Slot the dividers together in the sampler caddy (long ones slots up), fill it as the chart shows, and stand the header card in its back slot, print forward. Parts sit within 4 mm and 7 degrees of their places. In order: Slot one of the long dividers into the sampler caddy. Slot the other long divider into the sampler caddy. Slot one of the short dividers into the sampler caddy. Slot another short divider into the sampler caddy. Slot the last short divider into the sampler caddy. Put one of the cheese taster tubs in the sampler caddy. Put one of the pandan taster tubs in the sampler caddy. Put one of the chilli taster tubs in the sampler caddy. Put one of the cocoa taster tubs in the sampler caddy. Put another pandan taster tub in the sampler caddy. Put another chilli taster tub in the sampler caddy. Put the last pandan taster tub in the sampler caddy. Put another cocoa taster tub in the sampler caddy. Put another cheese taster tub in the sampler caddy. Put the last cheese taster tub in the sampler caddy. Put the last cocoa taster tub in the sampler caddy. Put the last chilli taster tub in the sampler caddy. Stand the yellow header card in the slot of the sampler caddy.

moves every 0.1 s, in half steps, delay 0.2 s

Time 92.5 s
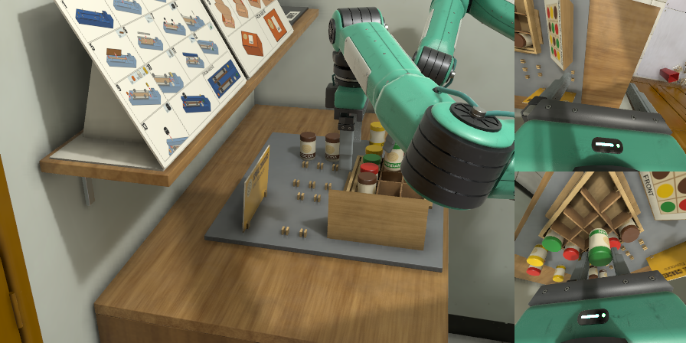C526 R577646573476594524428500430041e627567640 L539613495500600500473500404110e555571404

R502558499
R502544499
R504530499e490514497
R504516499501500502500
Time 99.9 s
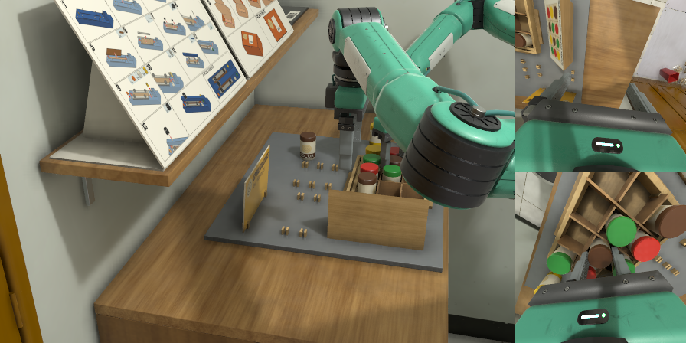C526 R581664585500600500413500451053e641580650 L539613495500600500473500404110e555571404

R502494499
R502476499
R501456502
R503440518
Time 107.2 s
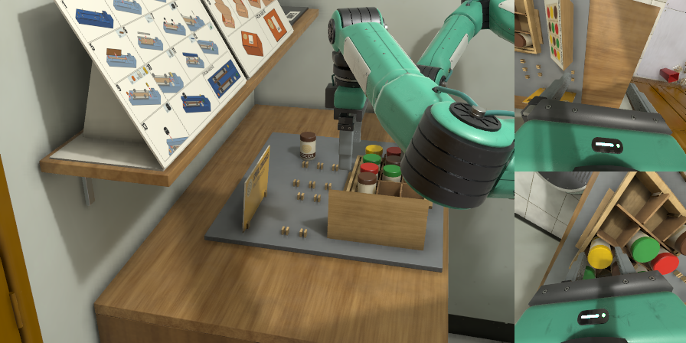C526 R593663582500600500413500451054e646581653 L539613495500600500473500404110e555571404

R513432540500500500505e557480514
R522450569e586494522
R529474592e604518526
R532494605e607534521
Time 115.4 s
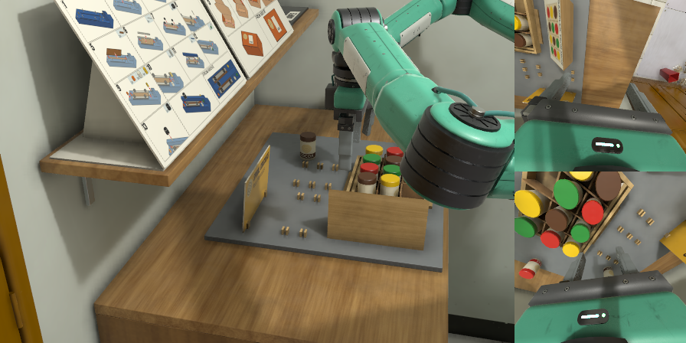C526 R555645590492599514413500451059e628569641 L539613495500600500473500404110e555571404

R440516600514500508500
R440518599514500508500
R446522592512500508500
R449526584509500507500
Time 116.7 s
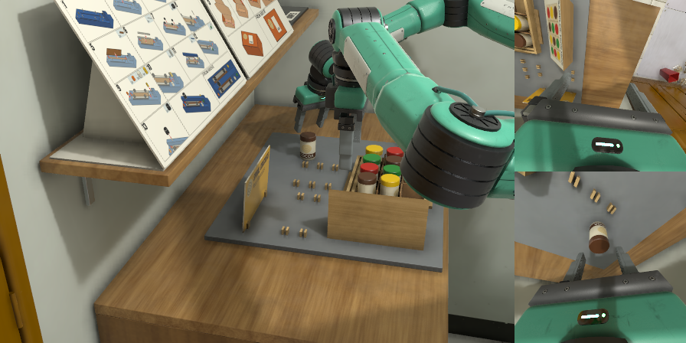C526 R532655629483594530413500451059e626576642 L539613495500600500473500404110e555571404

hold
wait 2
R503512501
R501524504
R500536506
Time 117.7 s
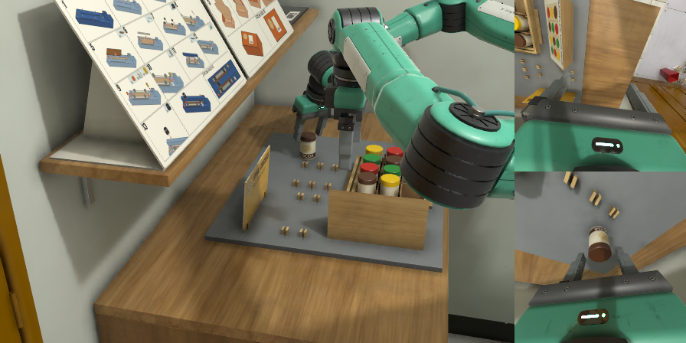C526 R532663630483594530413500451059e625580642 L539613495500600500473500404110e555571404

hold
hold
R502496499500500500480
hold
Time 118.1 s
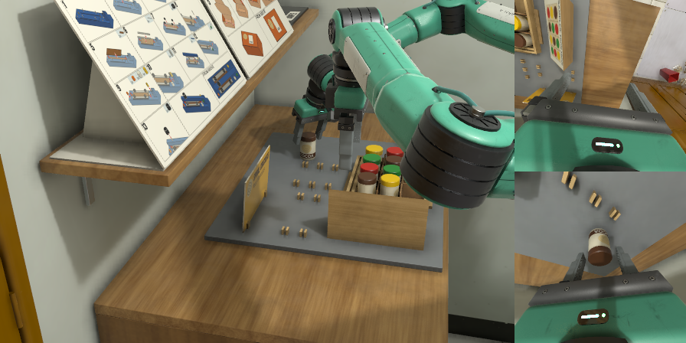C526 R531664630483594530413500451059e625581642 L539613495500600500473500404110e555571404

hold
hold
R502494499
R503478497500500500497
R508458493e503474497
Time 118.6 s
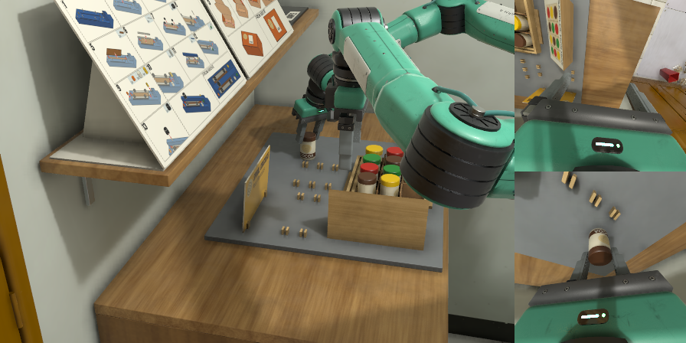C526 R531664630483594529413500451042e625581642 L539613495500600500473500404110e555571404

R522436479e513464501
R539428461
R554432445
R563446435502500499500
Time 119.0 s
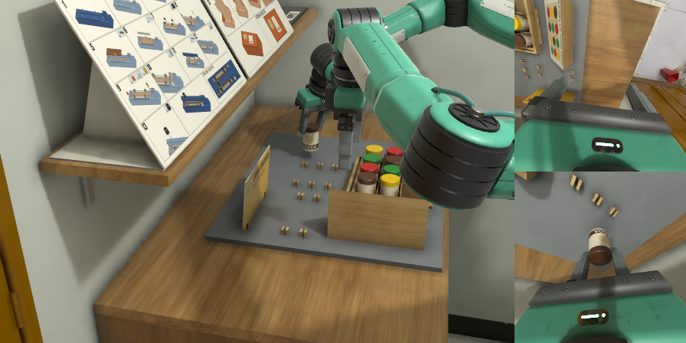C526 R534655627483594529413500451041e627576642 L539613495500600500473500404110e555571404

R569462430
R572472425
R574478424
R574484424e508480499
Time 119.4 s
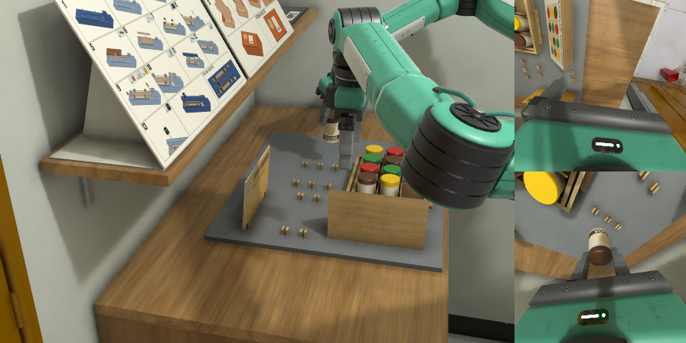C526 R547645614483594530413500451041e633570644 L539613495500600500473500404110e555571404

R574488424e502480495
R575490422e495484493
R575492422e490488491
R577494421e484486487
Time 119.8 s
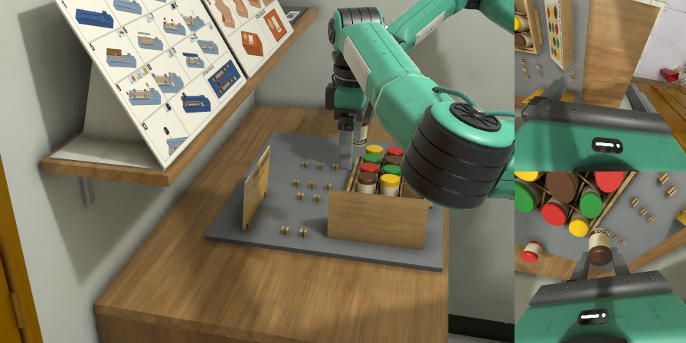C526 R562642599483594530413500451041e636566645 L539613495500600500473500404110e555571404

R575496422e478486481
R573496422e472486477
R568502426e467488476
R565506434e464490473
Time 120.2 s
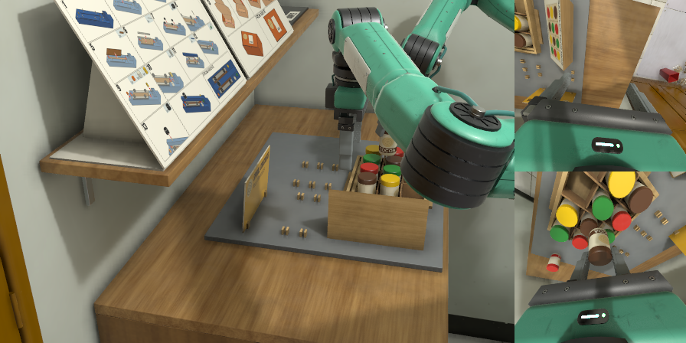C526 R577640583483594530413500451041e634563642 L539613495500600500473500404110e555571404

R548512451e468496478
R531516469
R516512485
hold
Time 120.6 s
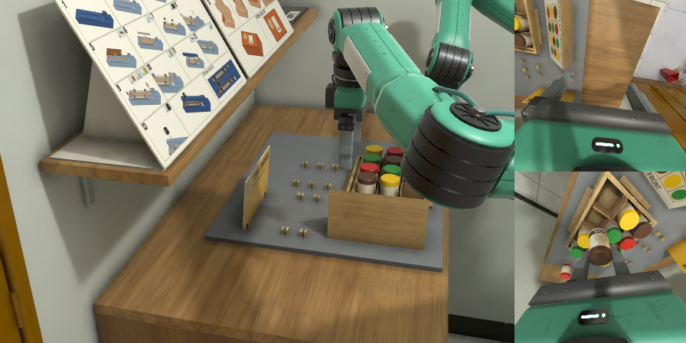C526 R588642571483594530413500451041e627560637 L539613495500600500473500404110e555571404

hold
hold
hold
R501510497
R503526497
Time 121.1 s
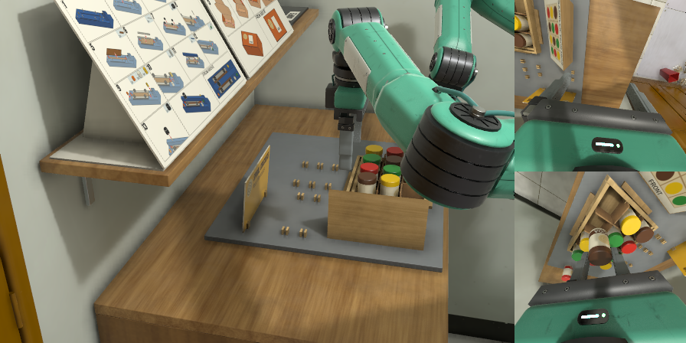C526 R589643570483594530413500451041e626561636 L539613495500600500473500404110e555571404

R503544497
R502556499
R500560500
R500558500e478532493
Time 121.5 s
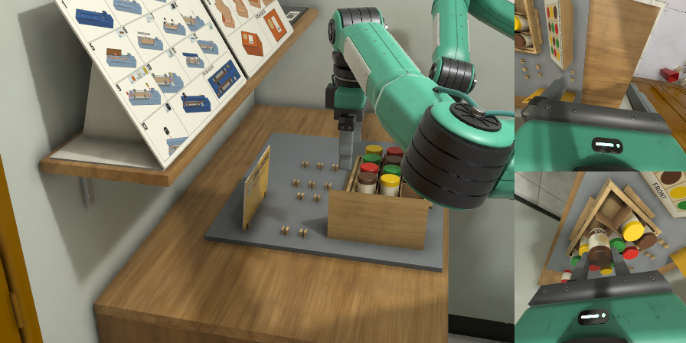C526 R589650569484594530413500451041e623564636 L539613495500600500473500404110e555571404

R502546499
R504532499
R502516499
R502506499501500502513
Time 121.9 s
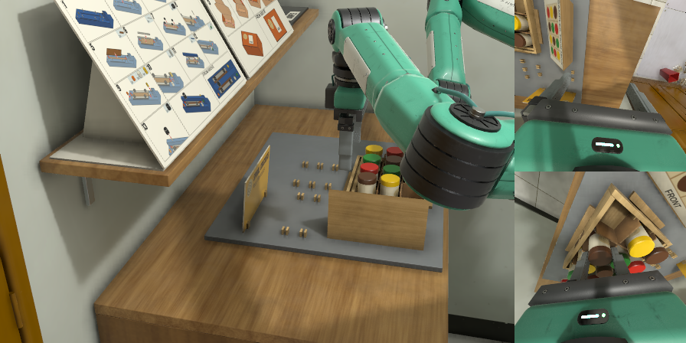C526 R589661569484594530413500451041e619570635 L539613495500600500473500404110e555571404

R502502499
R502500499500500500500
hold
R502494499
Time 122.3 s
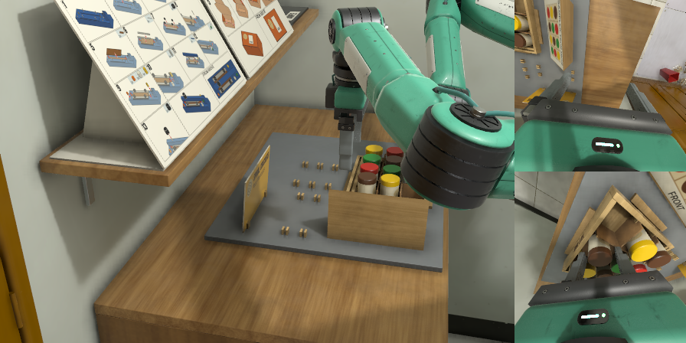C526 R589663569483594530413500451054e618572635 L539613495500600500473500404110e555571404

R503478501
R504458505497500499500
R508438525495500498500
R514430548492500495505
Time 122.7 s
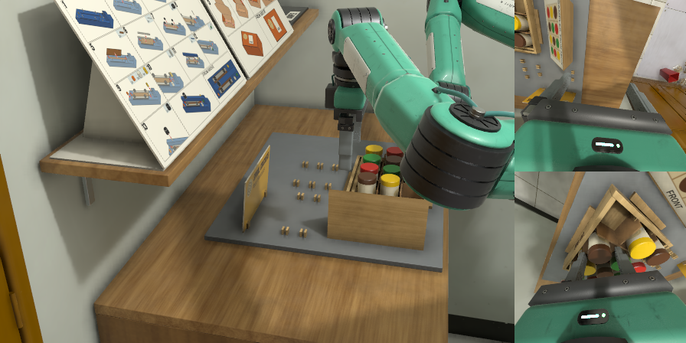C526 R589660569483594530413500451054e619571635 L539613495500600500473500404110e555571404

R518440574490500495500e617488564
R522460590489500494500e632508569
R524480600489500494500e636528563
R523492603488500492500e632540552
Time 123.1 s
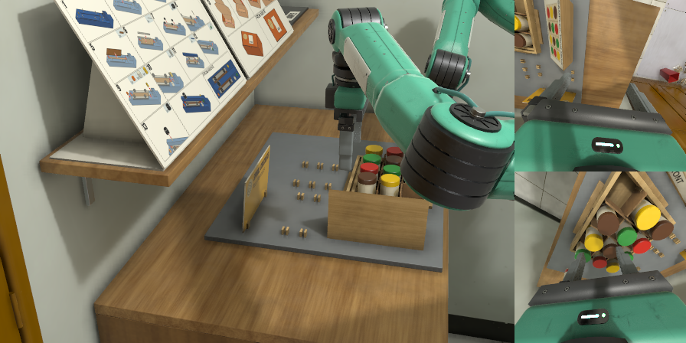C526 R592648581486596524413500451059e636566645 L539613495500600500473500404110e555571404

R523502603488500492500e625548541
R525506602489500494500e616550528
R524508600489500494500e603546518
R524510600489500494500
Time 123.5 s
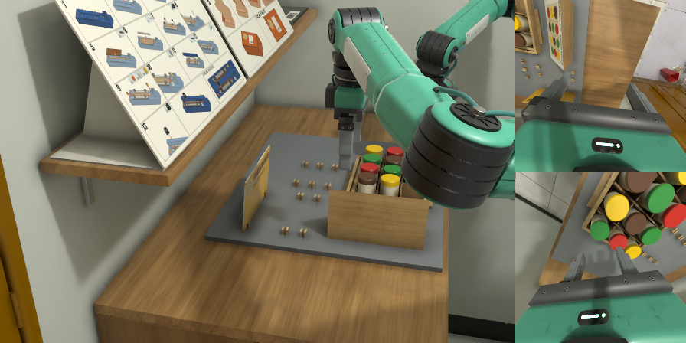C526 R596647602492599515413500451059e665574656 L539613495500600500473500404110e555571404

R522512601489500494500
R521516599491500493500
R521518593491500493500
R518520581492500495500
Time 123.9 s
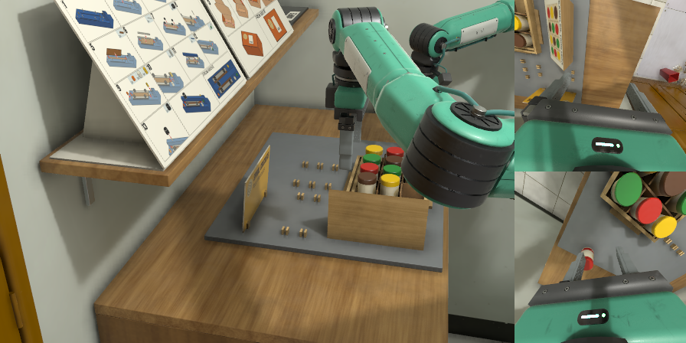C526 R601650624496600506413499451059e686584659 L539613495500600500473500404110e555571404

R514522559495500498500
R509522535497500499500
R504514516
hold
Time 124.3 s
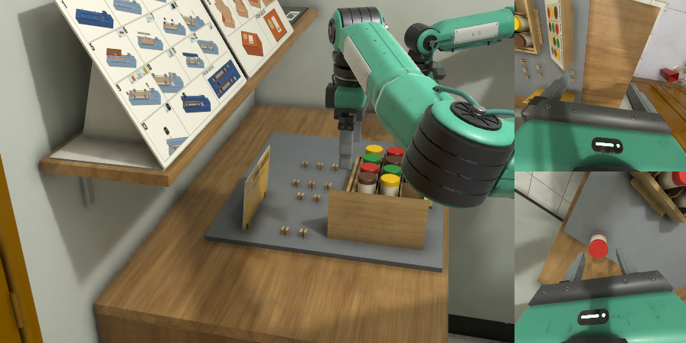C526 R604655639499600500413499451059e695590658 L539613496500600500473500404110e555571404

hold
hold
hold
R502508495
R502522495
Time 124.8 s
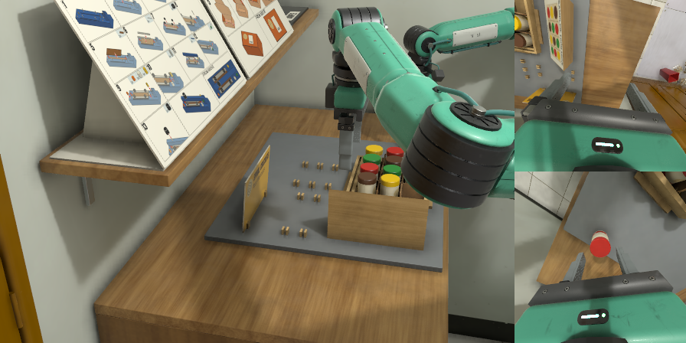C526 R604656640500600500413500451059e696591658 L539613495500600500473500404110e555571404

R502534495
R503536497
R501528497
R501516497
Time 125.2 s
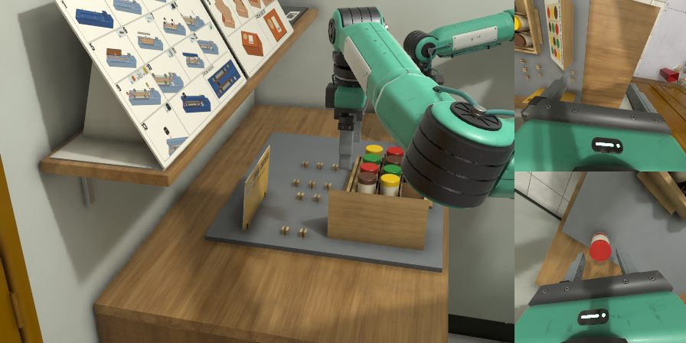C526 R605660640500600500413500451059e695591658 L539613495500600500473500404110e555571404

hold
R501500497
R501498497500500500480
hold
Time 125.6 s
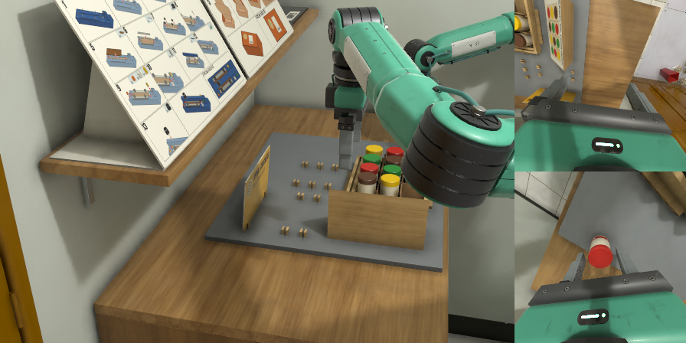C526 R605665640500600500413500451059e695591658 L539613495500600500473500404110e555571404

hold
hold
R501494497502500499496
R502476495
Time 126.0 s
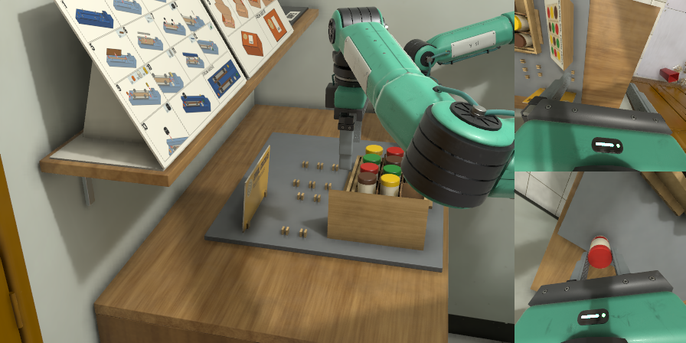C526 R605665640500600500413500451042e694591658 L539613495500600500473500404110e555571404

R500456489500500500500
R497436469
R490426446
R486434424
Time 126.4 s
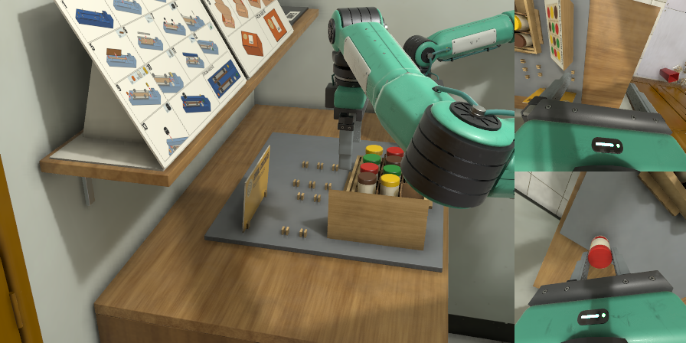C526 R604661639500600500413500451041e695591658 L539613496500600500473500404110e555571404

R482448408
R481462400
R481470396e424458497
R480478394e419456495
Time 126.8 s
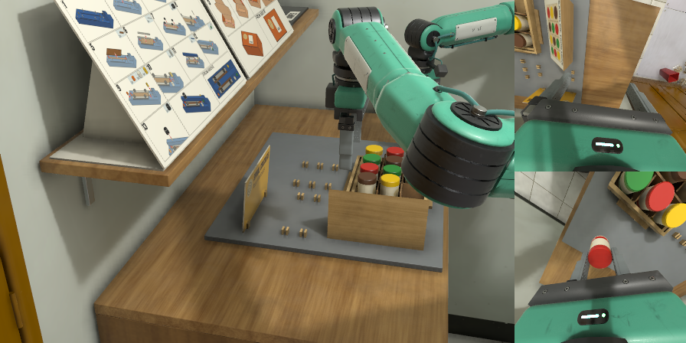C526 R601648625500600500413500451041e688587659 L539613495500600500473500404110e555571404

R478482395e413458491
R480488394e405460483
R480490394e404460479
R480490392e396460470
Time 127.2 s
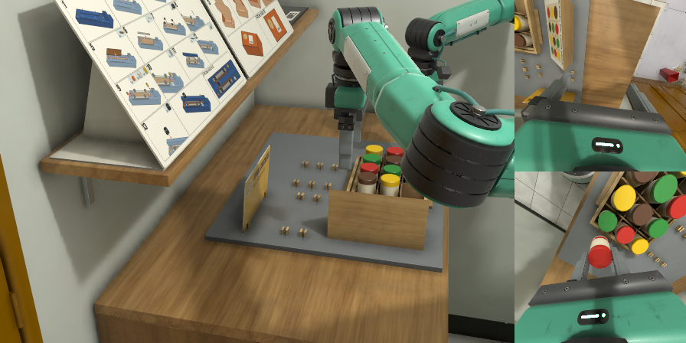C526 R597643604500600501413500451041e672579658 L539613495500600500473500404110e555571404

R478492393e394462464
R478494393e393466456
R480496394e394468449
R481502400
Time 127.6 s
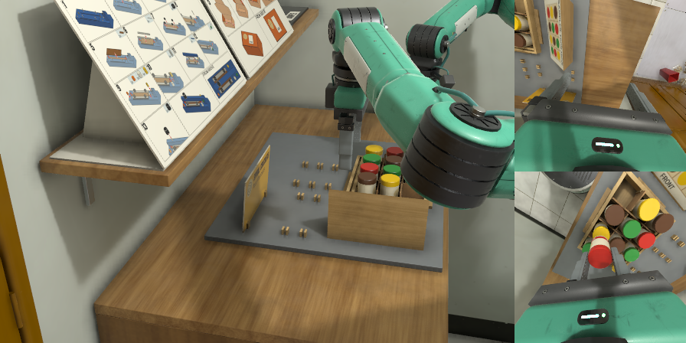C526 R592641582500600501413500451041e651570652 L539613495500600500473500404110e555571404

R482506410
R487512432
R492514458
R499510481
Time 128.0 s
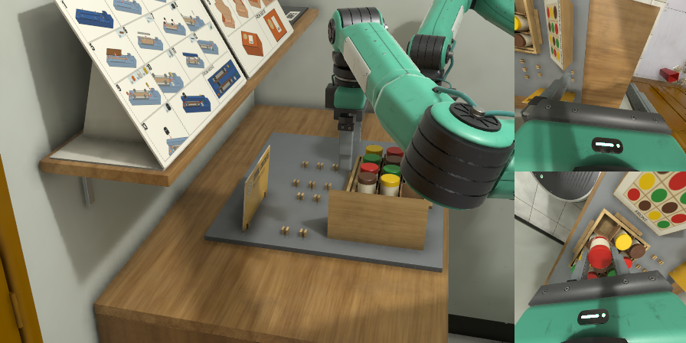C526 R588642561500600501413500451041e630565641 L539613495500600500473500404110e555571404

hold
hold
hold
hold
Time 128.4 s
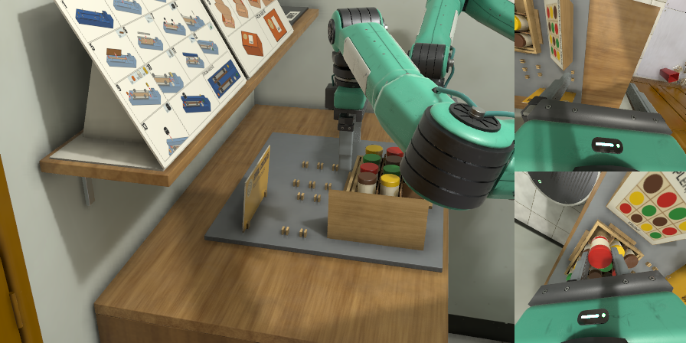C526 R587644556500600500413500451041e624565637 L539613495500600500473500404110e555571404

hold
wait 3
R501510502
R499524503
R498544501e486520497
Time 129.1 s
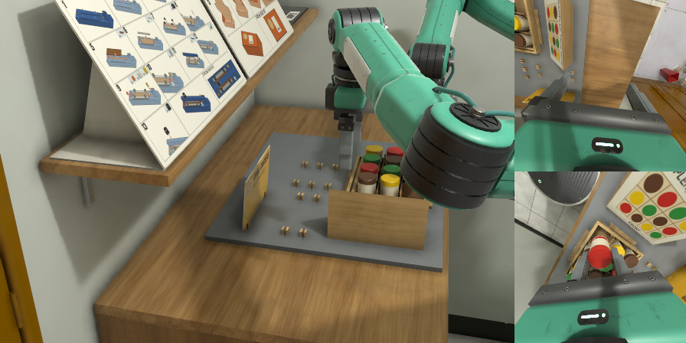C526 R587644556500600500413500451041e624565637 L539613495500600500473500404110e555571404

R500556500e483522494
R502562499
R502558499
R502544499
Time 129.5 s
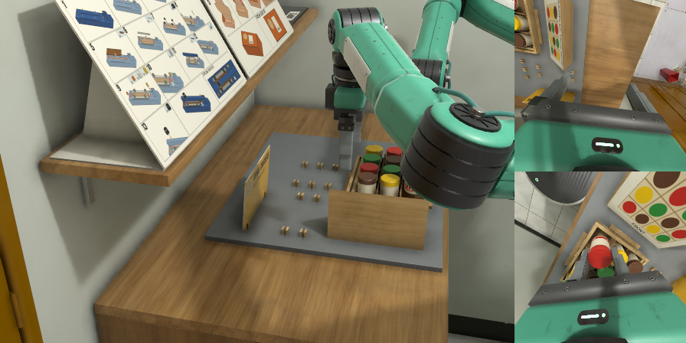C526 R586654556500600500413500451041e622569637 L539613495500600500473500404110e555571404

R502530499
R502516499
R502508499500500500513
hold
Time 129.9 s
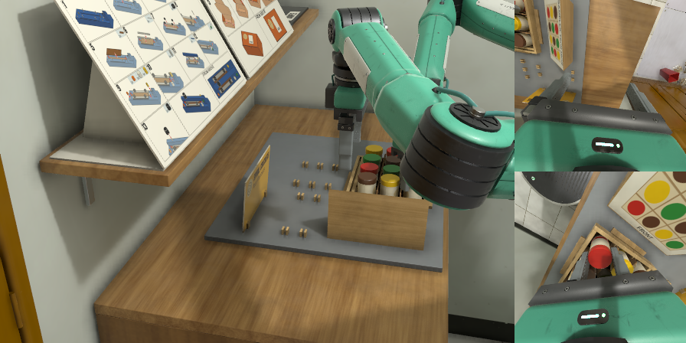C526 R586663556500600500413500451041e619574636 L539613495500600500473500404110e555571404

hold
hold
R502494499
R502476499
R500456500498502501500
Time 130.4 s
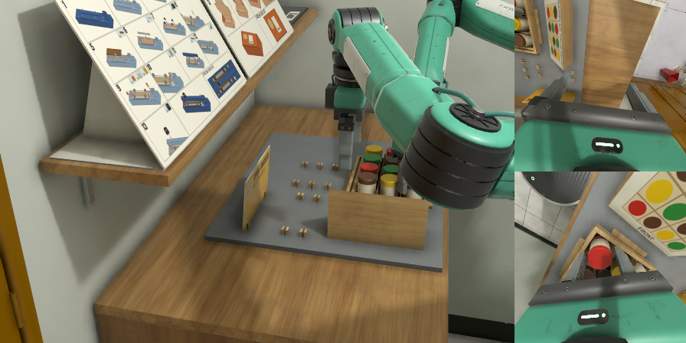C526 R586664556500600500413500451054e619575636 L539613495500600500473500404110e555571404

R491436505490508495500
R477428513481514490477
R456442526473520487500e542504531
R439466532469522486500e532520526
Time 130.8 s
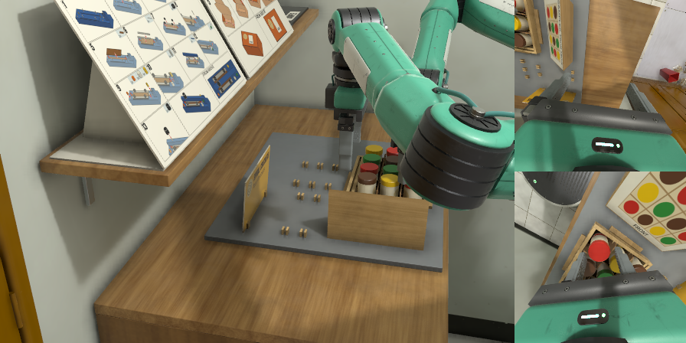C526 R585656556501600497412500453054e622572638 L539613495500600500473500404110e555571404

R434488534467522487500e521536522
R435500532465522488500e516546519
R437504531466522490500e513546516
R437508531467522491500e504546509
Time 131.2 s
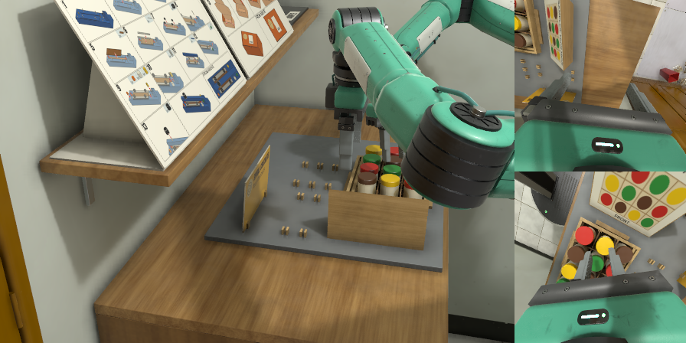C526 R574648562509597476406500466031e630575644 L539613495500600500473500404110e555571404

R439510530466522494500e503546507
R438514528464524497500
R438512528464524497500
R440512528467522498500
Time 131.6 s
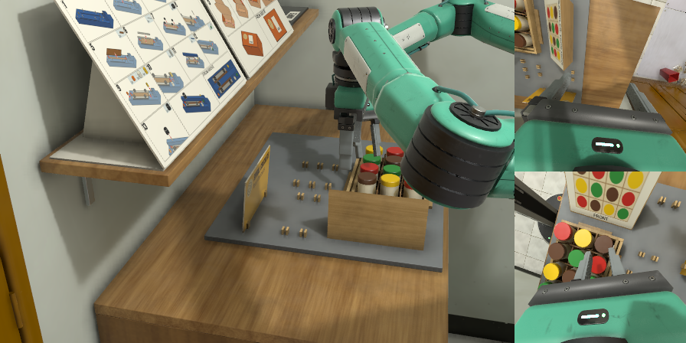C526 R560650569509587451402500482031e632585647 L539613495500600500473500404110e555571404

R438510528466522500500
R436510529464522501500
R432508530464522501500
R428506530465524503500e476548483
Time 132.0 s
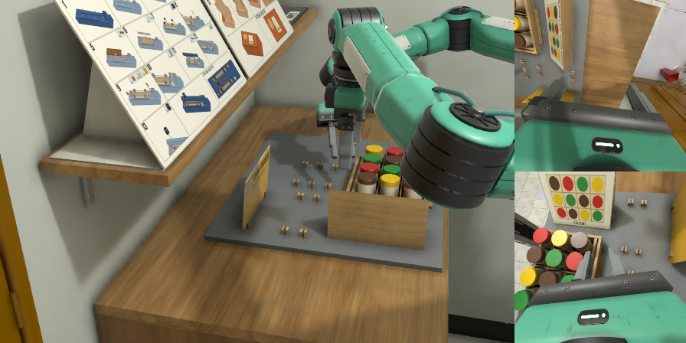C526 R547653575501572430400500498031e632595647 L539613495500600500473500404110e555571404

R424502530465524505500
R420498531466522507500
R413490530469520508500
R409480525475518508500
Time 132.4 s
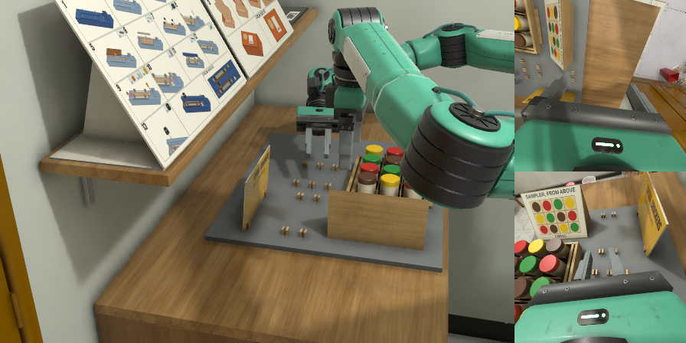C526 R531654582487551415401500515031e629606644 L539613495500600500473500404110e555571404

R414468510484512504500
R425460499
R448474492
R466490494
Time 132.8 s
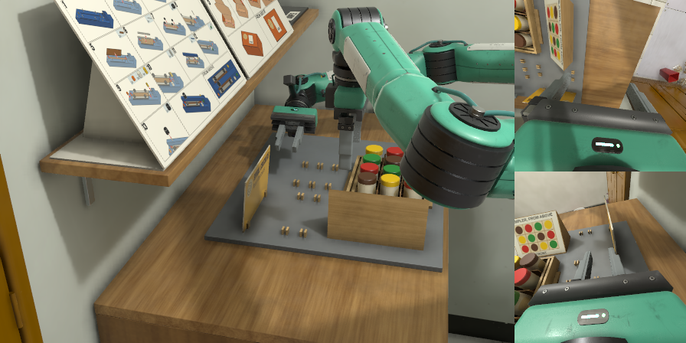C526 R513651588475534410404500527031e619613636 L539613495500600500473500404110e555571404

R486502497
hold
hold
hold
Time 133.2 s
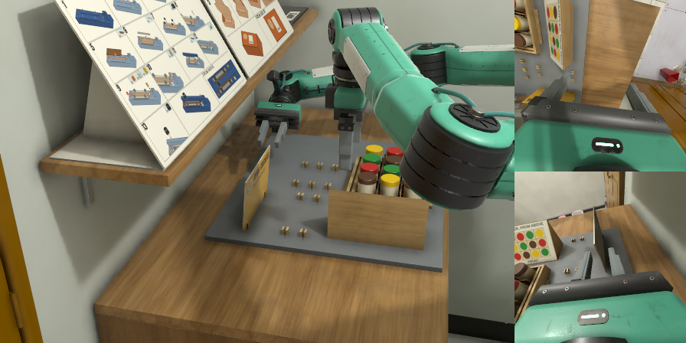C526 R504649587475534410404500527031e610613628 L539613495500600500473500404110e555571404

R504498499
hold
R504498499
R506498498
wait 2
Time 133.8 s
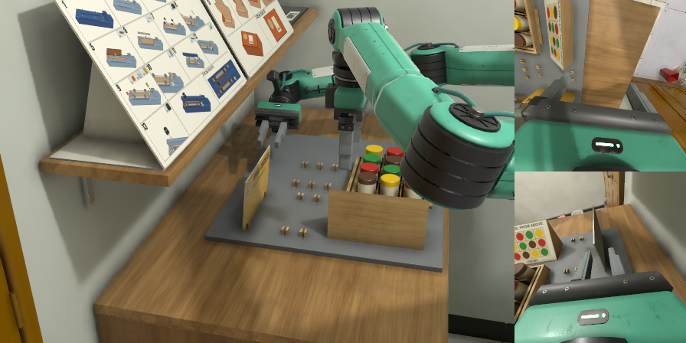C526 R504649587475534410404500527031e610613629 L539613495500600500473500404110e555571404

hold
R499504487
R497512475
R494518462
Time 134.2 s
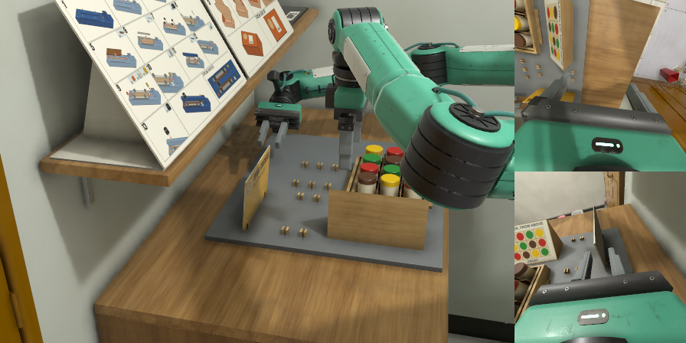C526 R505649587475534410404500527031e611613629 L539613495500600500473500404110e555571404

R490518457
R489516455e479506474
R492514462
R496508474
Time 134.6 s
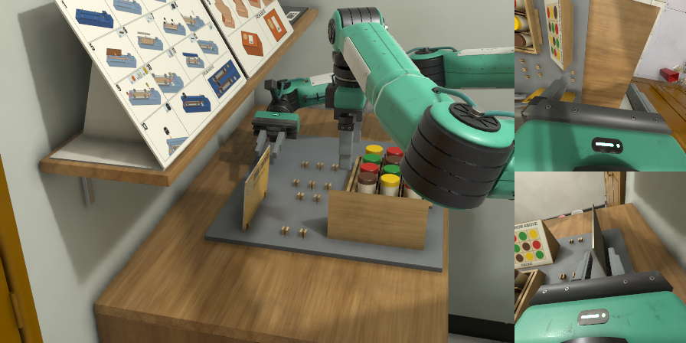C526 R502653579475534410404500527031e609615626 L539613495500600500473500404110e555571404

R501504485
hold
hold
R502498499500500500468
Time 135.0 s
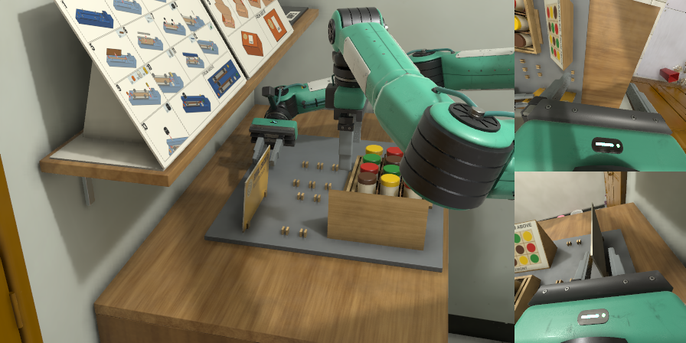C526 R501655574475534410404500527031e607615624 L539613495500600500473500404110e555571404

hold
hold
hold
R504494499
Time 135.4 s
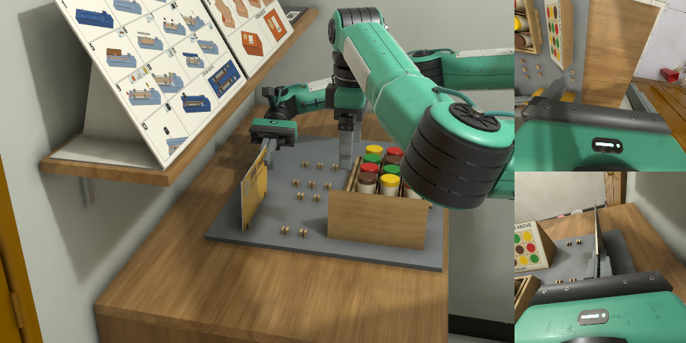C526 R501655574475534410404500527002e607616624 L539613495500600500473500404110e555571404

R504478499
R506462500
R515462505
R528478513
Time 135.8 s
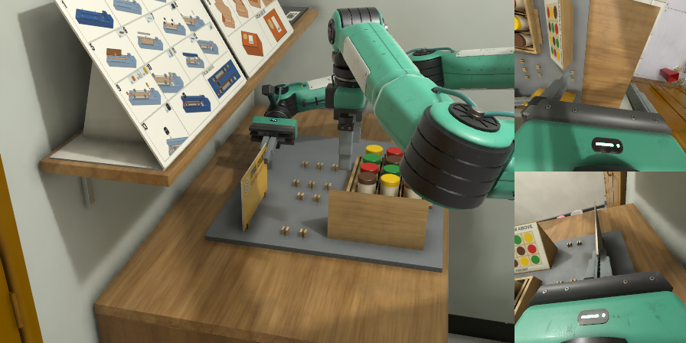C526 R501653574475535410404500527002e607615624 L539613495500600500473500404110e555571404

R547506522
R564526531
R582520539
R596498542e580492563
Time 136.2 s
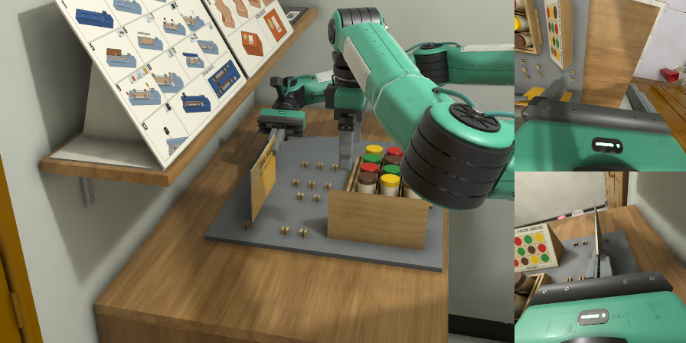C526 R508651578474535410404500527002e612613631 L539613495500600500473500404110e555571404

R603478544
R601466540
R601460540
R599458541
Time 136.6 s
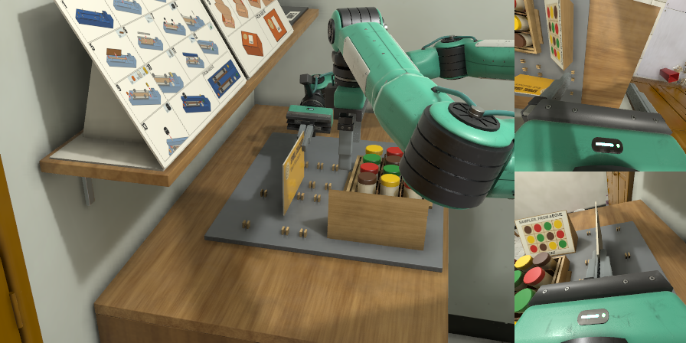C526 R527650587474534410404500528002e630612644 L539613495500600500473500404110e555571404

R598460542
R597464540
R594474537e587478524
R586488533e576480518
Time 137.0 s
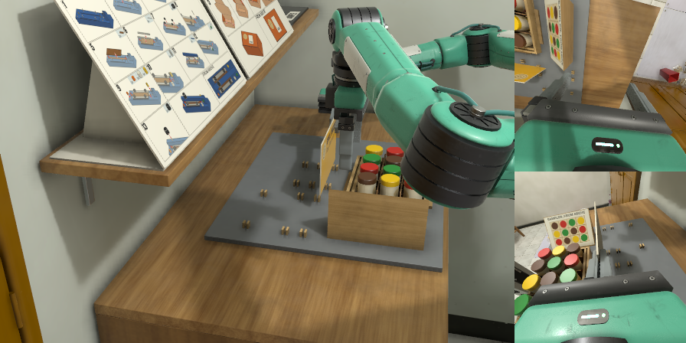C526 R547642595474535410404500528002e651607654 L539613495500600500473500404110e555571404

R559506524
R530522512
R511518502
hold
